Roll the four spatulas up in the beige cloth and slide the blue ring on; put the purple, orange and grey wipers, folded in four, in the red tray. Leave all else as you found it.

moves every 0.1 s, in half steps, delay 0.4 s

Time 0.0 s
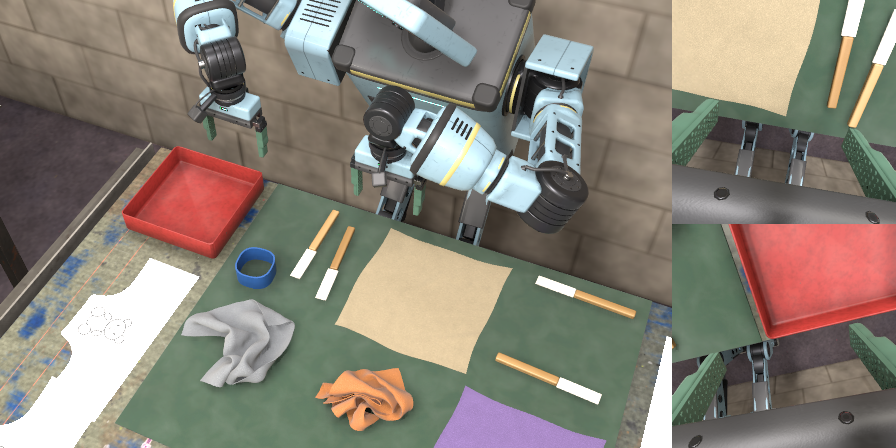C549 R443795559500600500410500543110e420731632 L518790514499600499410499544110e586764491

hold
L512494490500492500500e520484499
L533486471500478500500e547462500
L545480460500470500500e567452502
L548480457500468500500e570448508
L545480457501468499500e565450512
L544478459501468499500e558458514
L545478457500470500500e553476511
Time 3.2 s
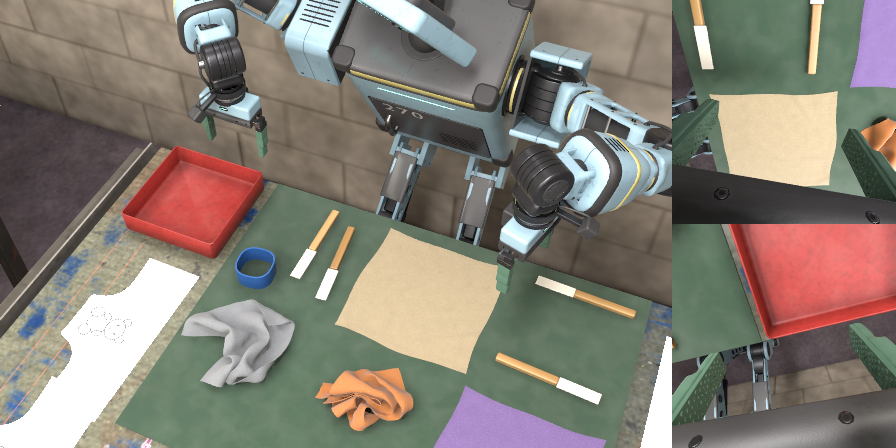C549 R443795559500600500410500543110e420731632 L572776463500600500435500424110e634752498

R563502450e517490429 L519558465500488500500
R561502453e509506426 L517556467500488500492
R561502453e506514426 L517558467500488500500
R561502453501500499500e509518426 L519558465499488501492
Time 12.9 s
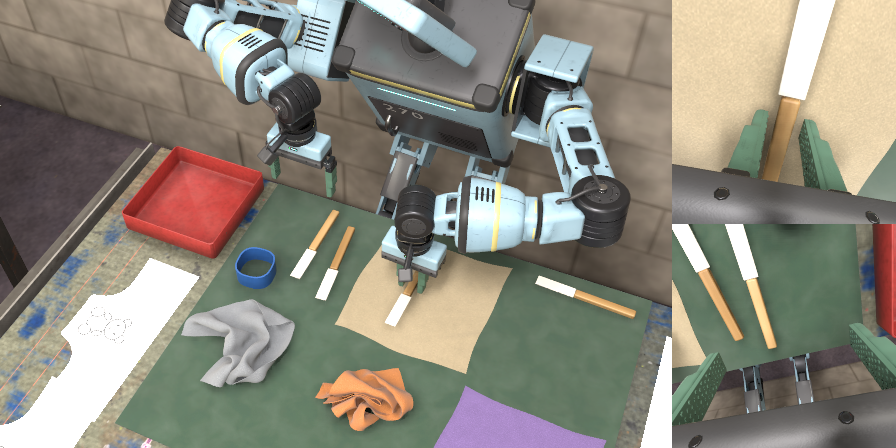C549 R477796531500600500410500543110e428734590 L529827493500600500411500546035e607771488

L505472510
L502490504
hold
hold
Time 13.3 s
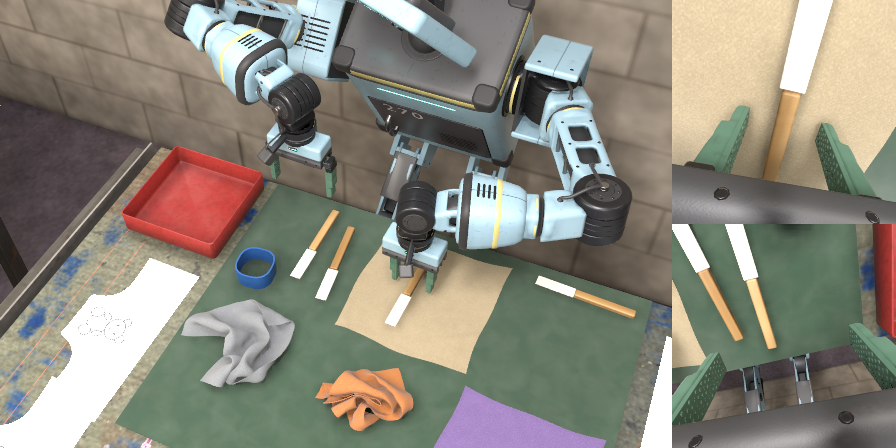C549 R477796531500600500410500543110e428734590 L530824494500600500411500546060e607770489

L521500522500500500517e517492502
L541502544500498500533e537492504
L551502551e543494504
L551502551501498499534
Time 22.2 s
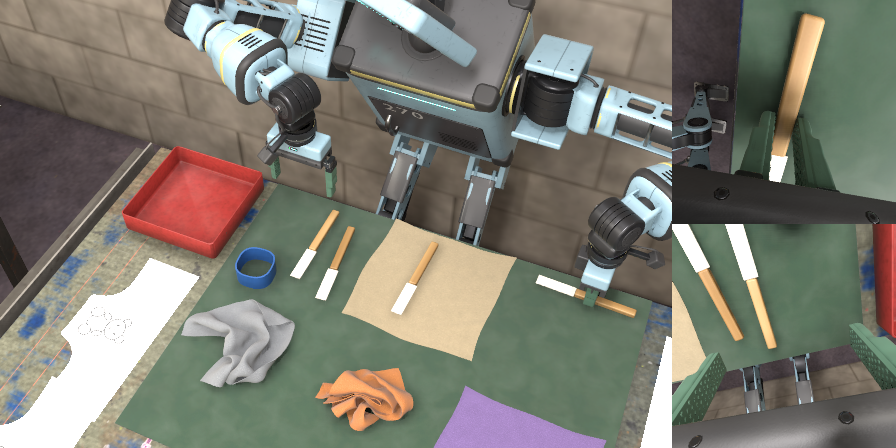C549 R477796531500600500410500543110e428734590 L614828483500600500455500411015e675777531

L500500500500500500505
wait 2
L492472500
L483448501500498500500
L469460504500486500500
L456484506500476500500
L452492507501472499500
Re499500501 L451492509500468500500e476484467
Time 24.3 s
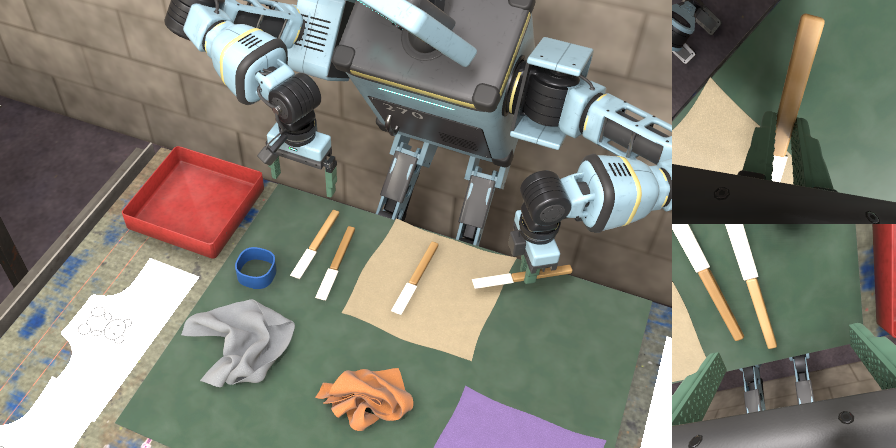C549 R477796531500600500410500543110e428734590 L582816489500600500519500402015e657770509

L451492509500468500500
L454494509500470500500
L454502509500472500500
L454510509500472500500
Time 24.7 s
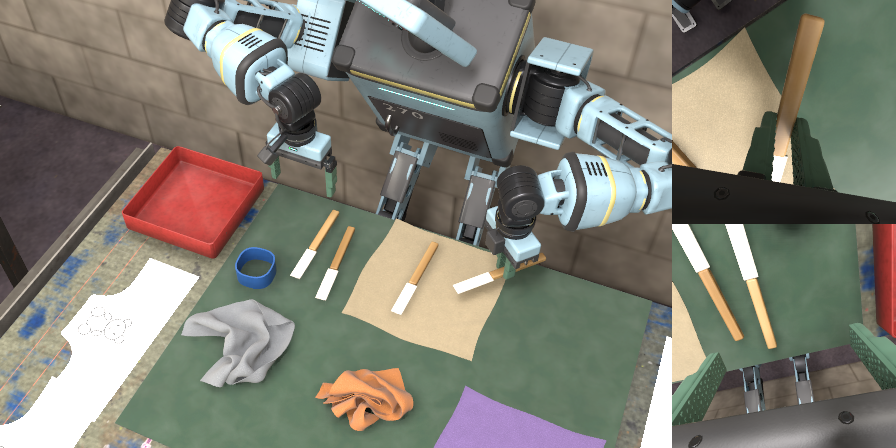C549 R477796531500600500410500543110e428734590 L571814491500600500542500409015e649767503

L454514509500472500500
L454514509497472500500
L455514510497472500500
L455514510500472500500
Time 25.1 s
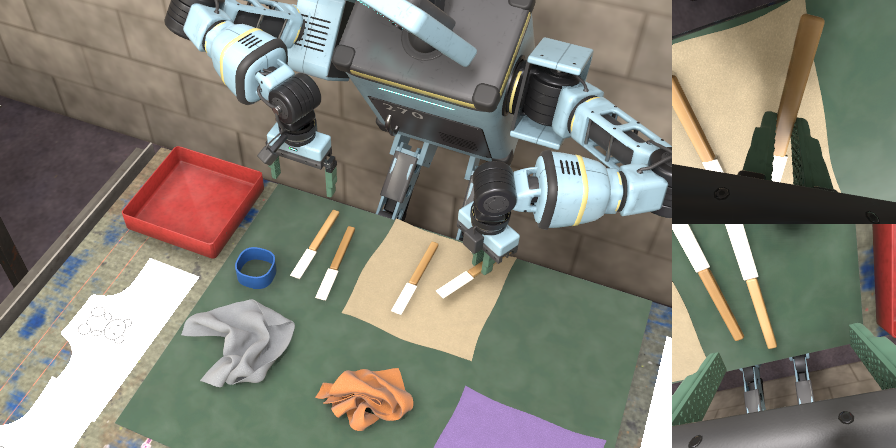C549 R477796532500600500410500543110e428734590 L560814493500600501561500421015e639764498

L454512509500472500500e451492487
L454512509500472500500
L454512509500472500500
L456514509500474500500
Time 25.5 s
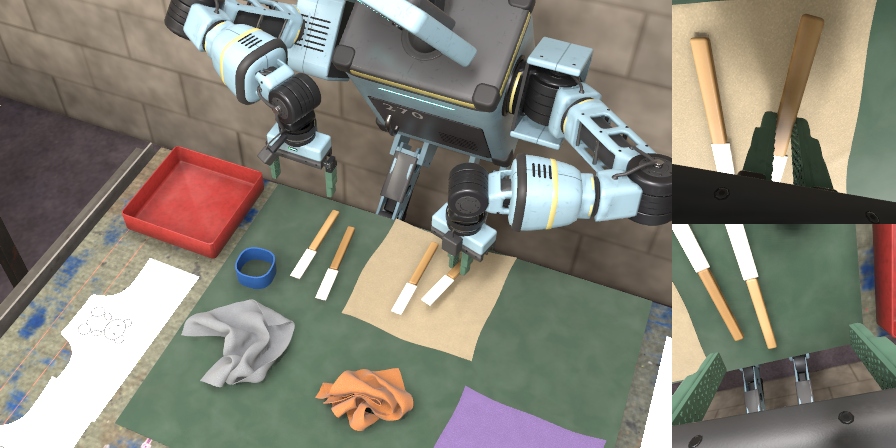C549 R477796532500600500410500543110e428734590 L550817495500600500577500436015e629763494

L473508505500484500500
hold
hold
hold
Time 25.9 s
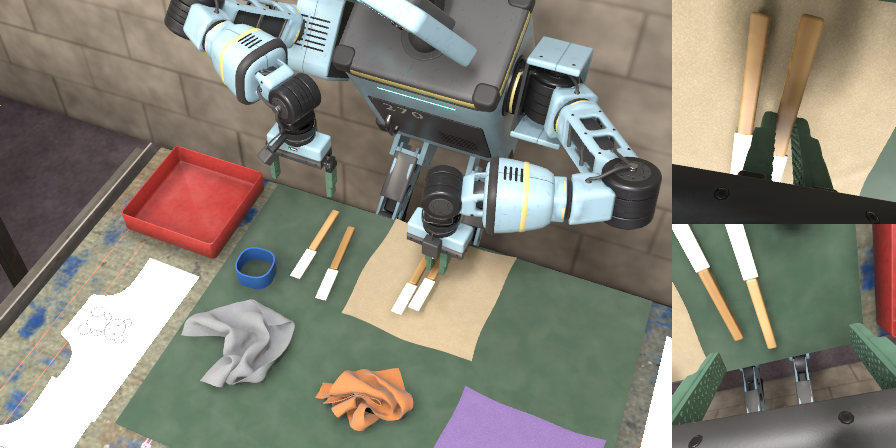C549 R477796532500600500410500543110e428734590 L541820497500600500588500452015e618762491

L500508500
L500514500
L500516500
L500516500
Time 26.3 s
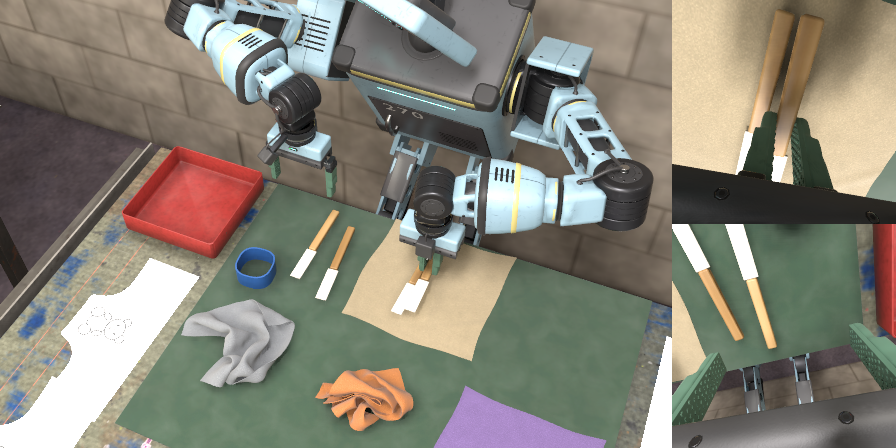C549 R477796531500600500410500543110e428734590 L538821498500600500591500459015e615762490

L500518500
L500516500500500500514
L501510499500500500507
hold
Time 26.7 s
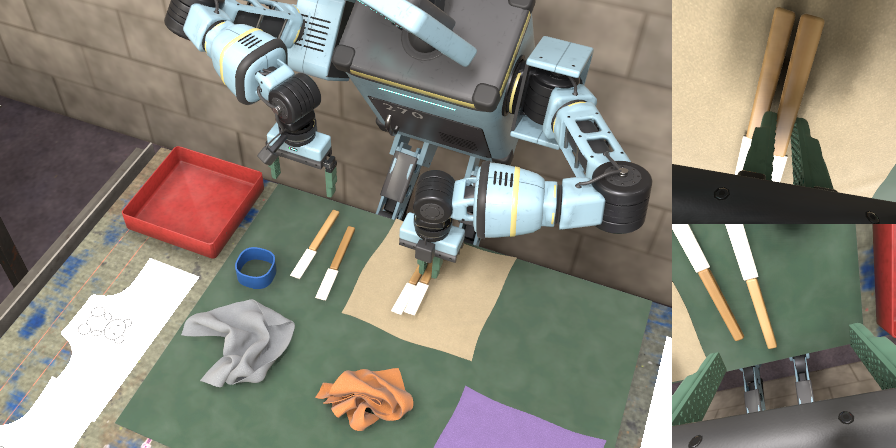C549 R477796531500600500410500543110e428734590 L538824498500600500591500459015e615764490

hold
hold
hold
L500492500
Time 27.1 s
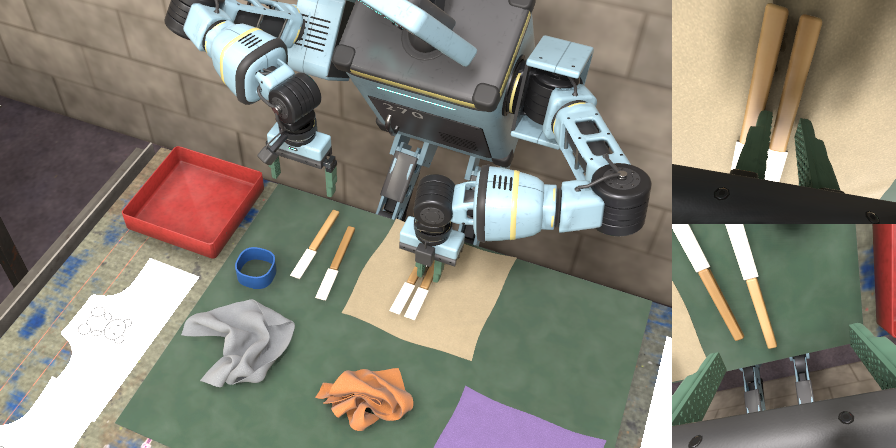C549 R477796532500600500410500543110e428734590 L538826497500600500591500459022e615765490

L500478500
L500468500
L503470500500502500503
L515478495500512500500e517486505
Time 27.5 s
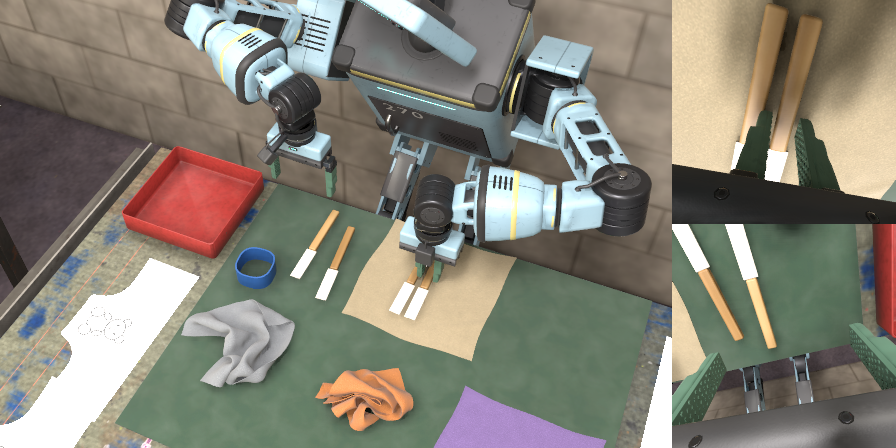C549 R477796532500600500410500543110e428734590 L538826497500600500591500459022e615765490

L528488491500526500500e530494506
L535492489500532500500e540500507
L536492490500532500503
L535492492500530500500
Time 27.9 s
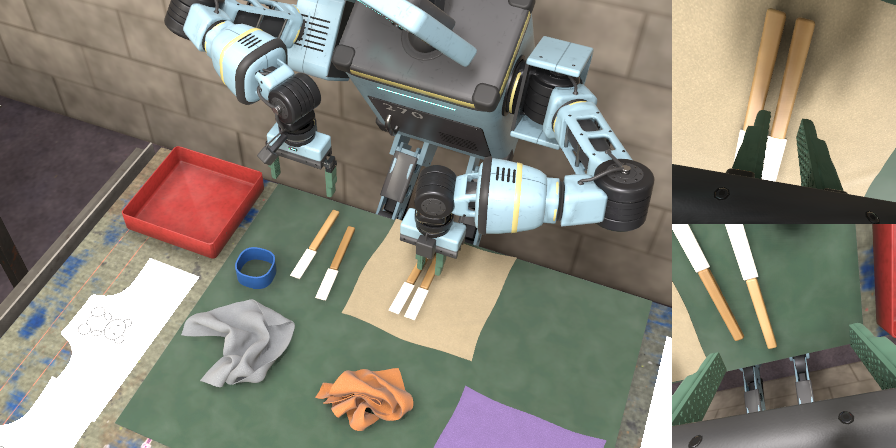C549 R477796532500600500410500543110e428734590 L538820497500600500590500457025e615763490

L536492490500532500500
L536492490500532500500
L535492489500532500505
L535492489500532500500
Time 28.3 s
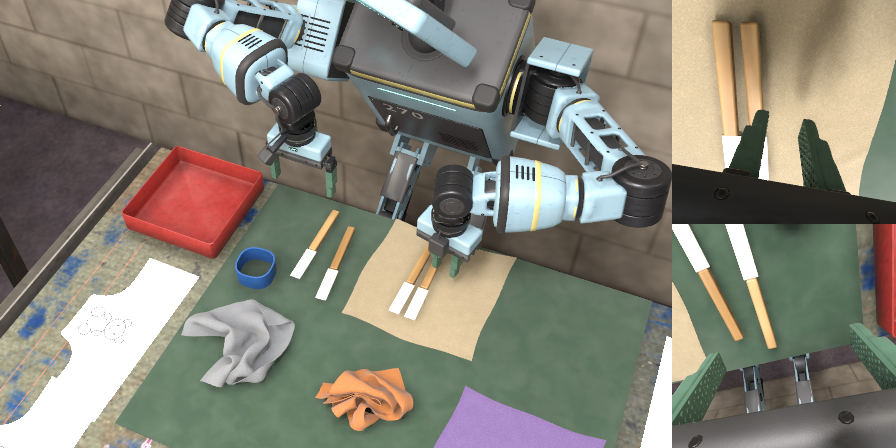C549 R477796531500600500410500543110e428735590 L546818495500600500578500437028e622762492

L534494490500530500500
L535494492501530501500
L536492490503532500504
L535492489500532500500e527498515
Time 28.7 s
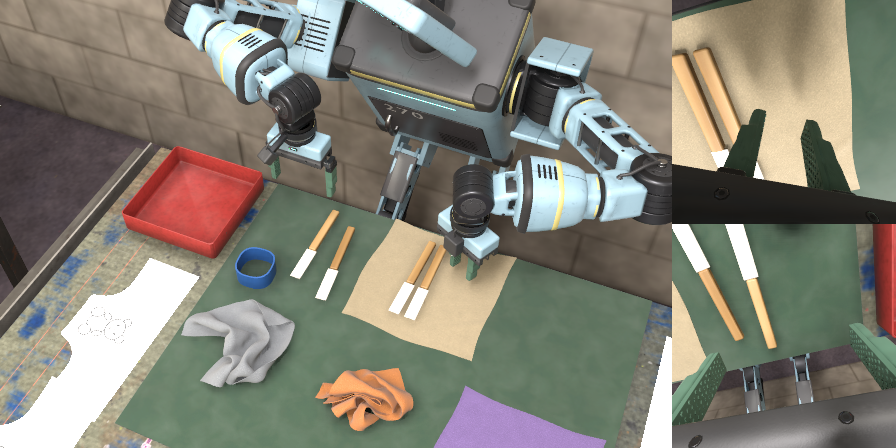C549 R477796531500600500410500543110e428734590 L554816493500600500560500420033e631763494

L535492489500530500500
L534492490500530500500
L534492490500532500504
L535492489500532500500
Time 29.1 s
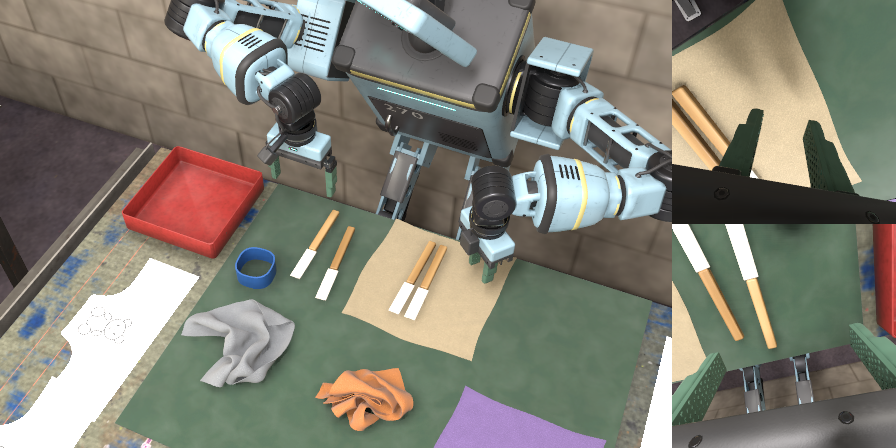C549 R477796531500600500410500543110e428734590 L562814490500600501538501408037e638765497

L535492489500530500500
L536494490500530500500
L536494490500532500505
L534492490500532500500
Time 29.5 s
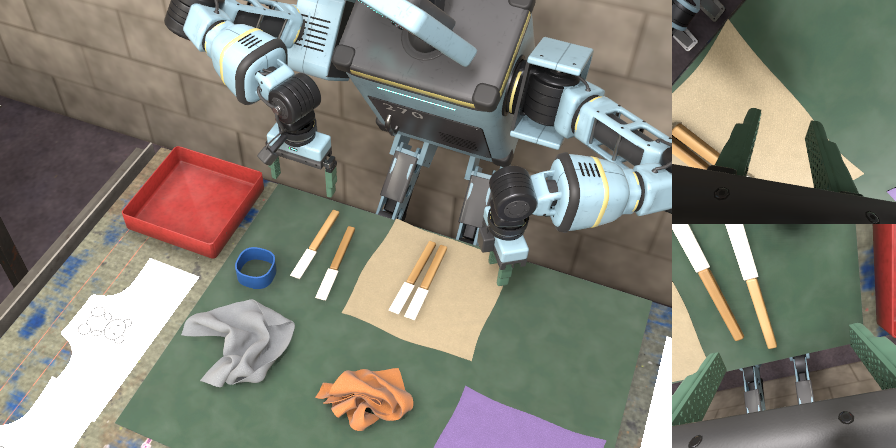C549 R477796531500600500410500543110e428734590 L570812488500600500515500401041e645766501

L535492489500532500500
L535492489500532500500
L534492490500530500504
L536492490500530500500
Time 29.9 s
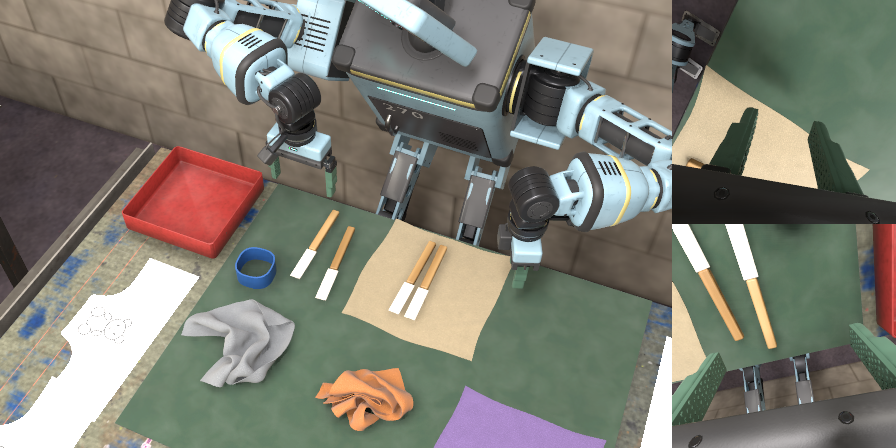C549 R477796532500600500410500543110e428734590 L578811486500600500491500400046e651767505

L534494490500530500500
L520496494500518500500
hold
hold
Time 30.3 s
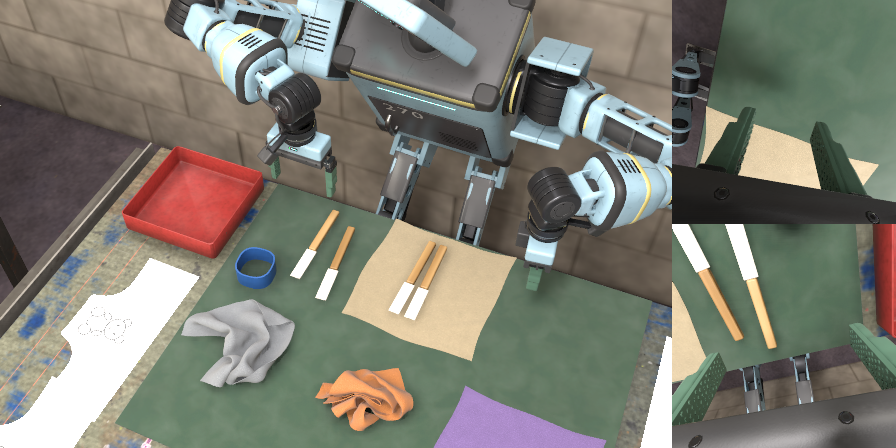C549 R477796531500600500410500543110e428734590 L586809484500600500467500406050e657769509

hold
hold
R497498500
R492498500499502501500
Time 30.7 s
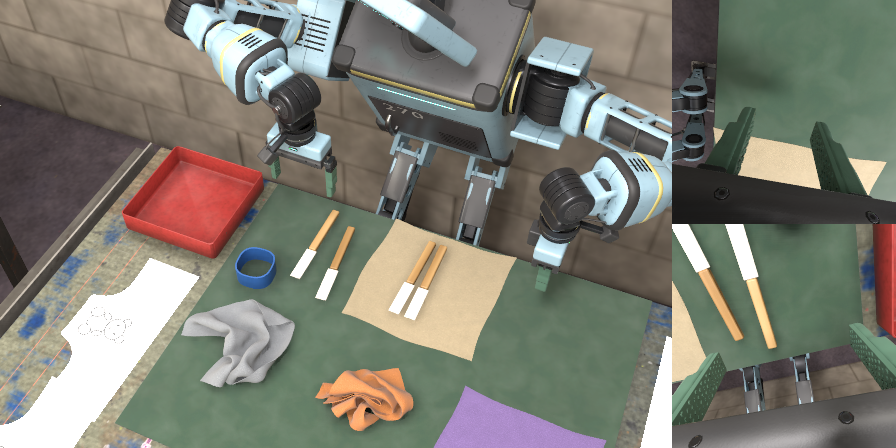C549 R477796531500600500410500543110e428734590 L589808483500600500457500410050e660770511

R484496502500504503500
R480494503499504504500
R475490504497506506500e499488518
R469488504497508506500e501484523 Le501492501
R463486504497508506500e498484526
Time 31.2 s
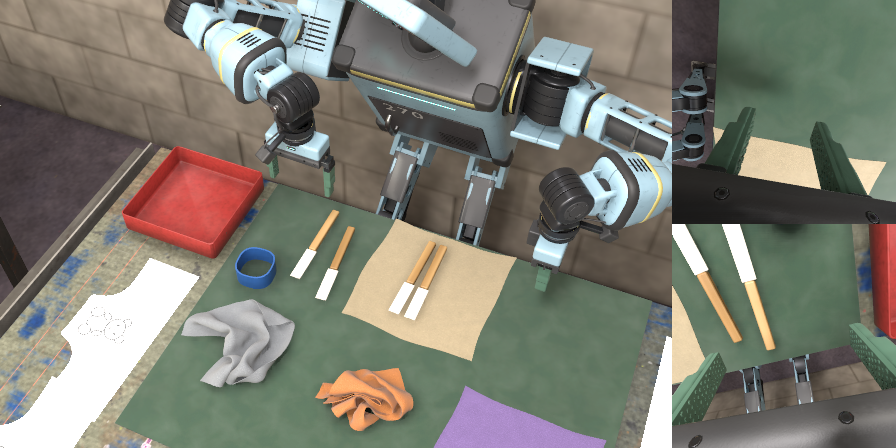C549 R476795532499600500410500544110e427734590 L589808483500600500457500410050e660770511

R458484507499508507500e497484530
R454484511499510507500e497484533
R448480514496512507500e496484540
R444476516495514509500e496482543
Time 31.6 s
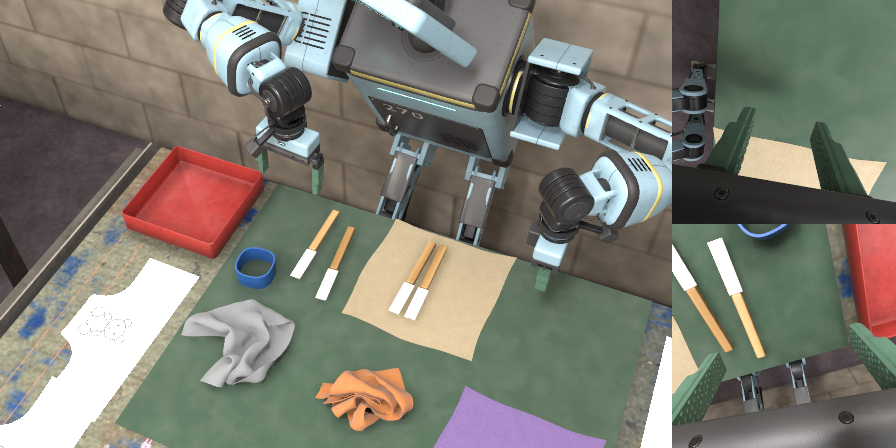C549 R470793532495600498413497549110e427732594 L589808482500600500457500410050e660769511

R441476519497514509500e497484544
R440474523497514509500e499484548
R439474528496516507500e496488554
R435472532495518506500e498488558
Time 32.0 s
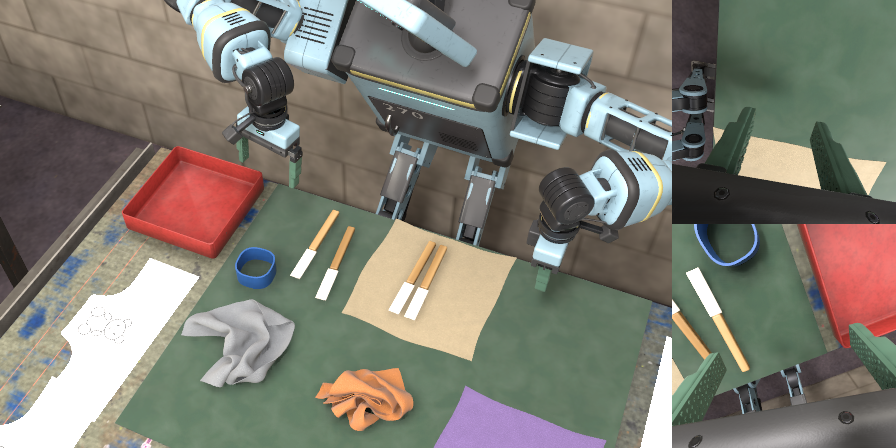C549 R459789535490599497417494556110e426729602 L589808482500600500457500410050e660768511

R433472536495518506500e498490561
R435472540495518506500e498494561
R435474546496518504500e498500564
R437476550496518502500e499504565
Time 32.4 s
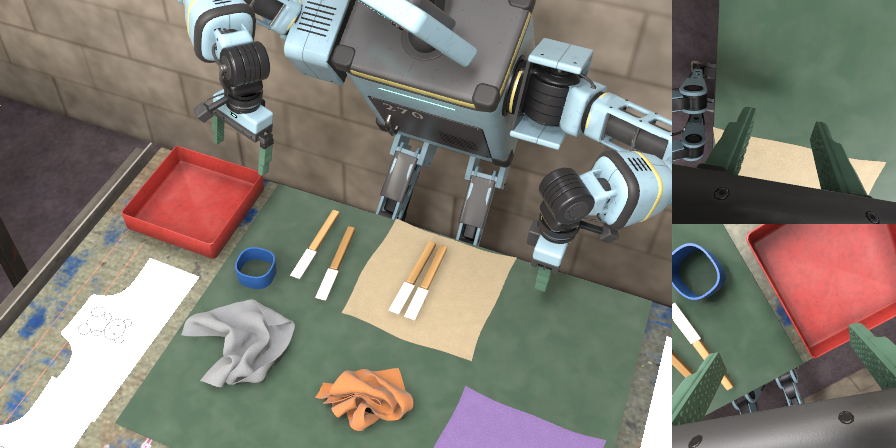C549 R447784540485599496424491564110e425725613 L589808482500600500457500410050e660768511

R441480552494518500500e499508565
R444484554494518500500e498512567
R447488557494518497500e497518565
R450492557494516495500e498524564
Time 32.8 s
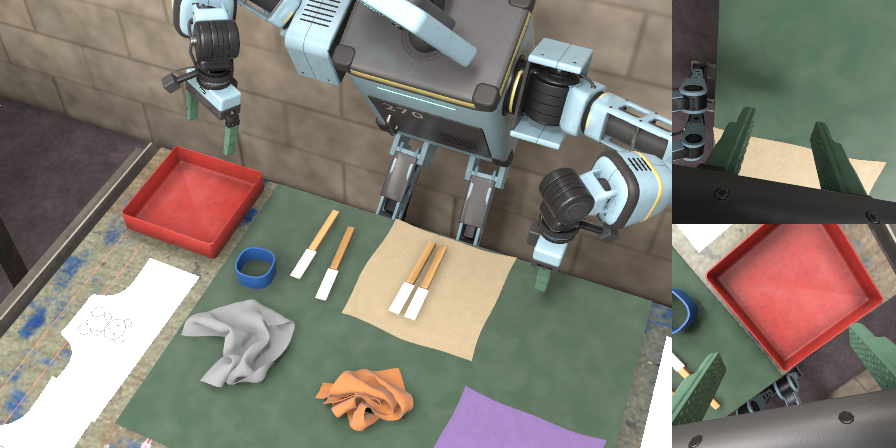C549 R431777551481598494435492576110e424724627 L589808483500600500457500410050e660768511

R454498558494516495500e498528561
R459504555494514492500e496534560
R465510552493512490500e496538554
R472516548494510489500e493544548
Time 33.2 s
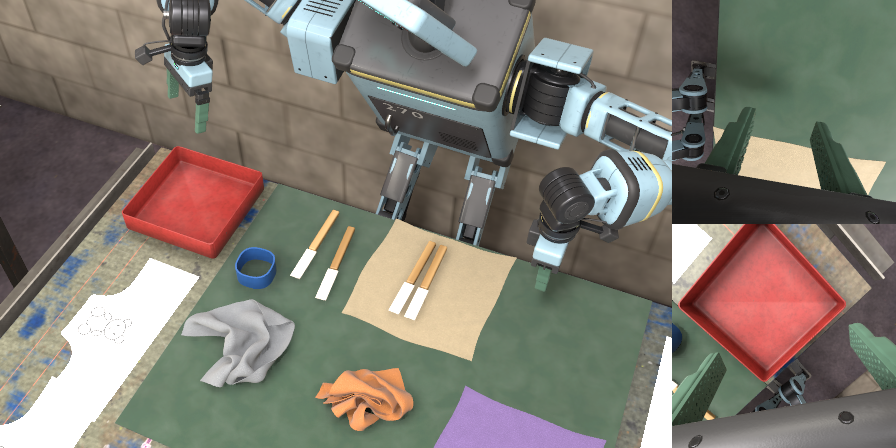C549 R418774563482598491446498584110e424728642 L589808483500600500457500410050e660768511

R477520542494508489500e491548541
R480524536495506487500e491550536
R485528530495502487500e491550530
R492532523494500486500e491552524
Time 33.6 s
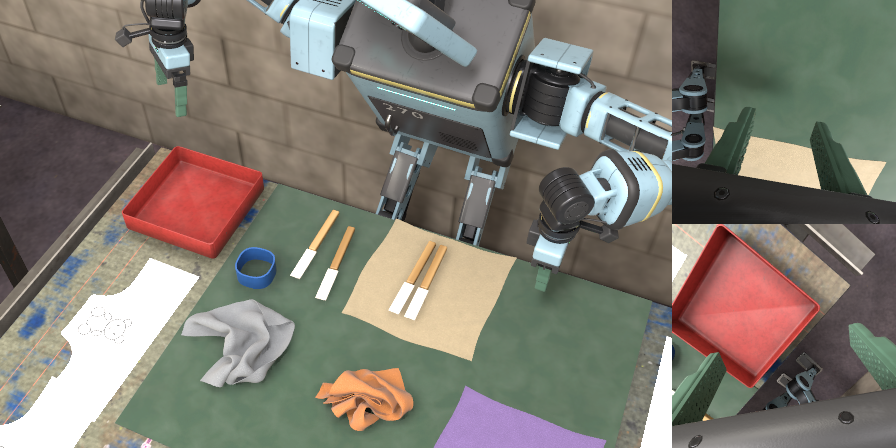C549 R410776575488598487455506589110e423736655 L589808483500600500457500410050e660768511

R498532514494498486500e488556516
R502532507495496487500e486554506
R507534501497494486500e484552499
R511532494497490486500e483552492
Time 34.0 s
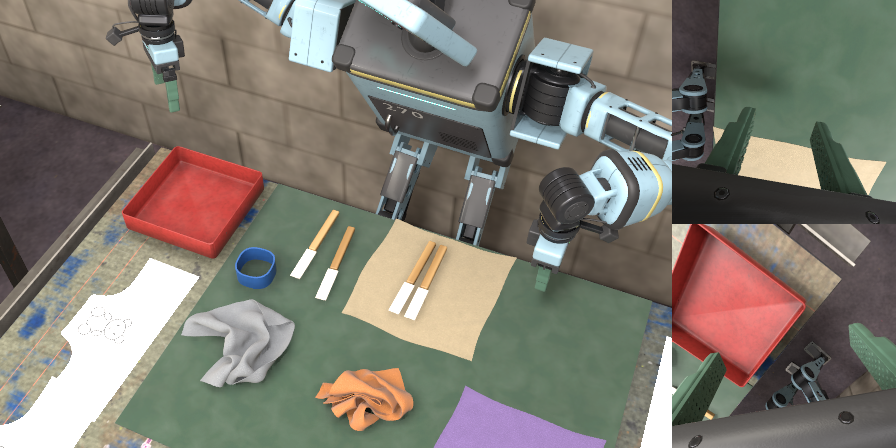C549 R406782582498598483458515590110e421747664 L589808483500600500457500410050e660768511

R515530487495488487500e483550486
R518526481495486490500e482546481
R522522477497484492500e482542478
R525520474498484493500e481536471
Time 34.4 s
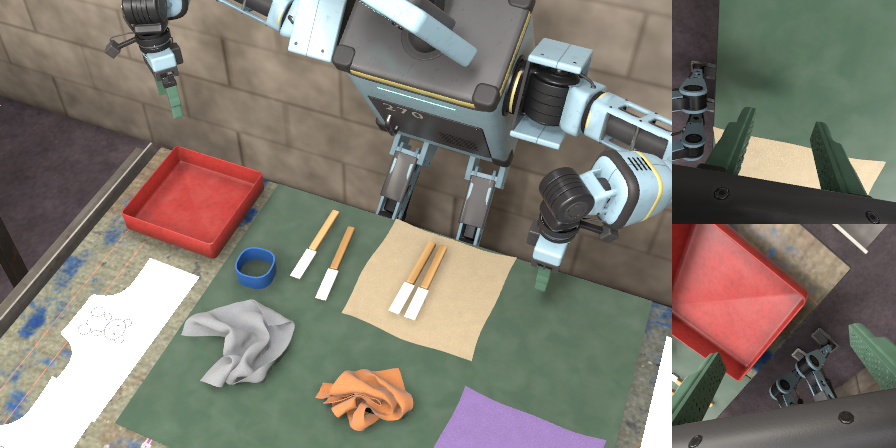C549 R407789583509597479457523587110e418759666 L589808483500600500457500410050e660768511

R524516471500482494500e483532465
R526512469500480497500e482528461
R526510469500480497500e485520461 Le499500501
R527506468500480500500
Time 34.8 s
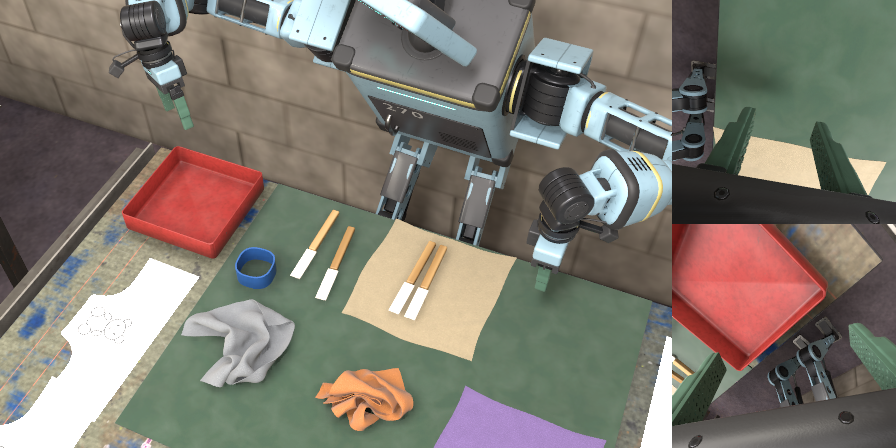C549 R412794578519596478449529581110e414770662 L589808483500600500457500410050e660768511

R527502468500482503500
R527500471502482504500
R526496472502480504500e489500457
R525494474502480504500e490472469
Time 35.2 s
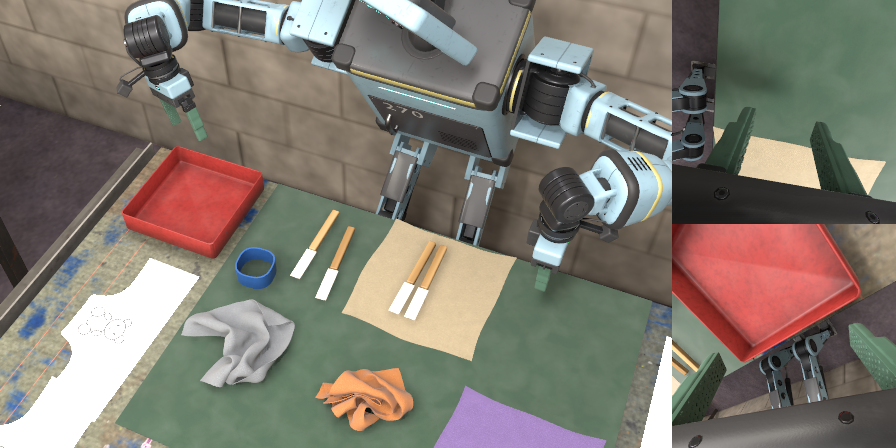C549 R418797572524595481438530572110e410776654 L589808482500600500457500410050e660768511

R522492477503484506500e495464473 Le499504501
R523490478503484508500e492472468
R521490481503484508500e495480468
R516490482503486508500e497480468 Le499496501
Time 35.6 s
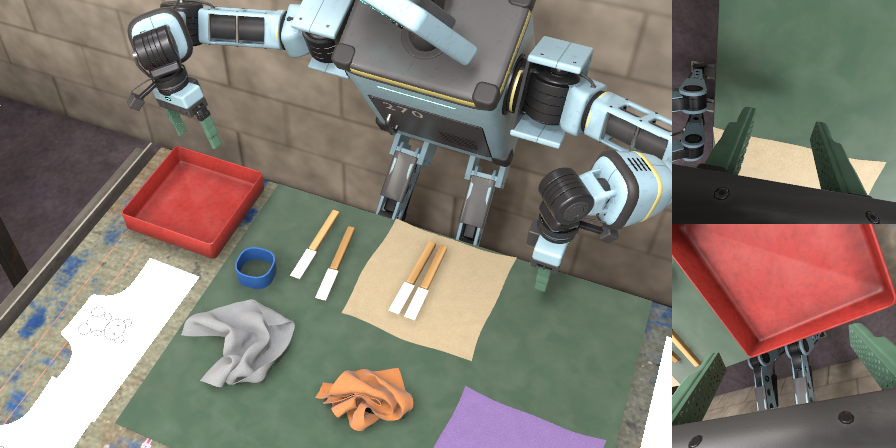C549 R423797565524596486427527562110e407779643 L589808482500600500457500410050e660768511

R515490484503486511500e499480472
R514490488503488511500e501478476
R512488490505490510500e501478476
R510488490503490508500e502478477
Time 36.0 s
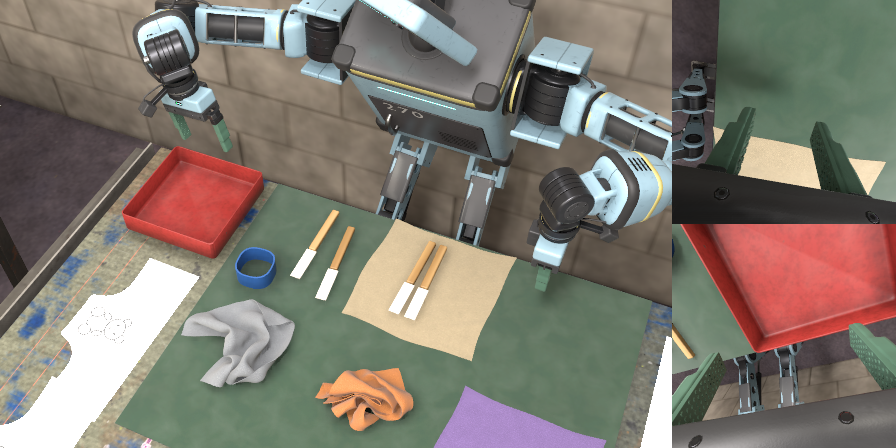C549 R428794560519598491418521554110e406773636 L589808482500600500457500410050e660769511

R508490491503492508500e502478483
R507490493503492508500e504476481
R505490494503492508500e502482486
R504492496503494508500e502484489
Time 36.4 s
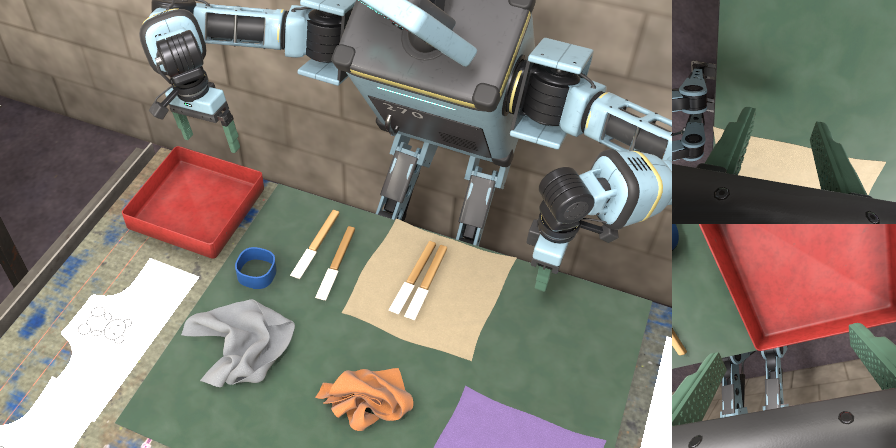C549 R431792558511599496412512546110e406768630 L589808483500600500457500410050e660768511

R503494497502496507500e504484490
R503494497500496506500
R503494497502498504500
R501494499502498504500
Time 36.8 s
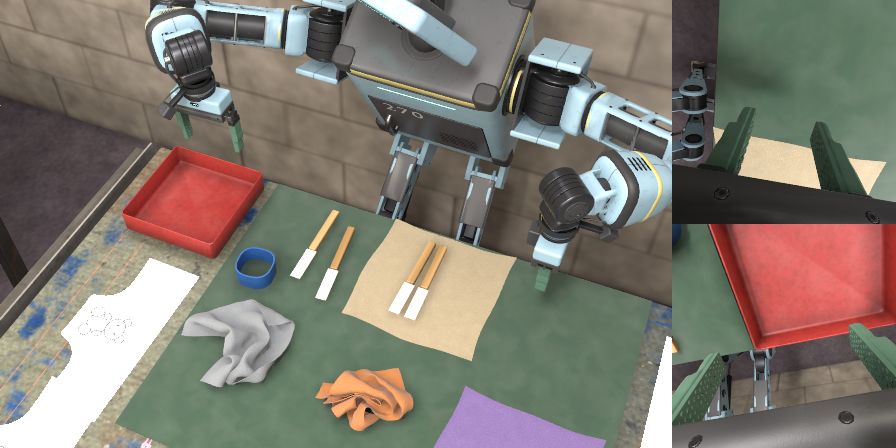C549 R432790556506600498409506542110e407763626 L589808483500600500457500410050e660768511

hold
hold
hold
R528510479500500500490e503490476
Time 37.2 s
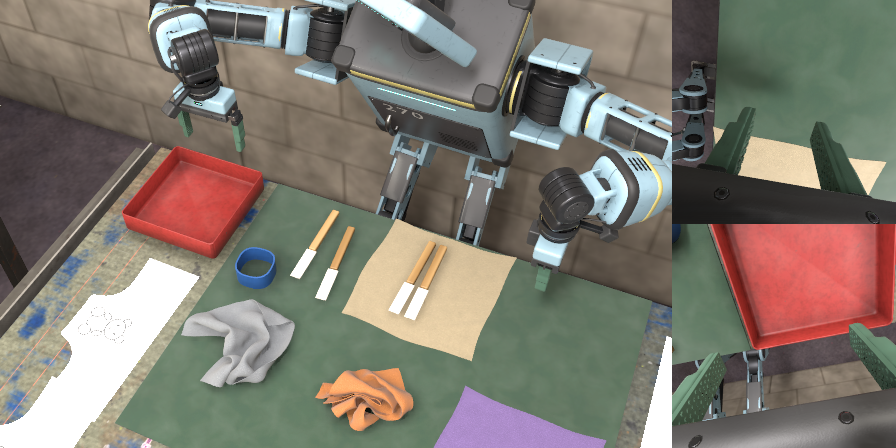C549 R433788556501600500408501539110e407761624 L589808483500600500457500410050e660769511

R557520457500498500480e507482452
R568522451
R564522453500498500488
R564522453500498500500
R564522453500498500491
